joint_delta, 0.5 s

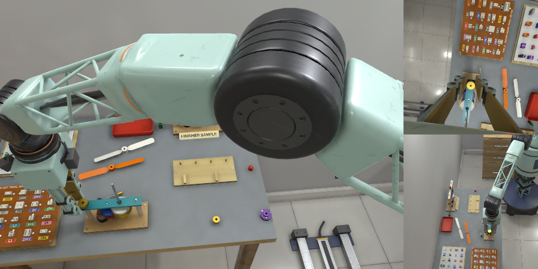R joints 54 64 55 0 61 -24, 634 -839 120, 0 0 -100, -50 -86 0, 30. Torso joints 154. Base. Camera 600 -331 879, -37 -51 -78, -81 58 1

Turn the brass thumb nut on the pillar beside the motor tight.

R502480547502469498499 B500500500
